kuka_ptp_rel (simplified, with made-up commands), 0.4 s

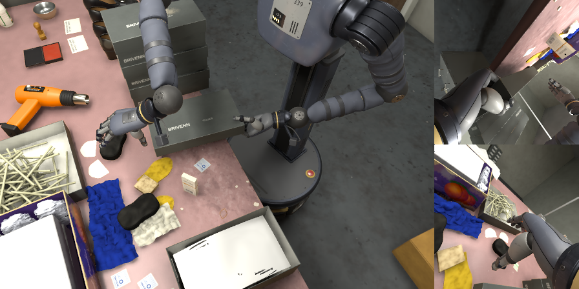R joints 92 6 -113 72 -131 84 -75, 672 -74 928, 15 -22 -96, 84 -48 24, 96, tips 15 -13 123, 21 106 124, 4 106 125, -13 107 122, -28 104 102. L joints -38 14 -25 116 109 -10 61, 327 21 844, 67 -57 47, -39 26 88, 4, tips 15 -30 123, 21 -49 124, 4 -50 123, -12 -49 120, -27 -77 109. Torso joints 701. Camera 800 494 1678, -37 -43 -82, -77 64 1

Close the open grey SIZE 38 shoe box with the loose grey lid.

R: PTP_REL {A1 8.64, A2 3.55, A3 3.78, A4 2.36, A5 5.52, A6 2.85, A7 -7.36}
L: PTP_REL {A1 -2.90, A2 0.25, A3 11.94, A4 7.81, A5 5.36, A6 -7.22, A7 -2.41}
L: GRIP(0.0)
L: SET_middle({middle_x -0.2, middle_y 1.8, middle_z -1.7})
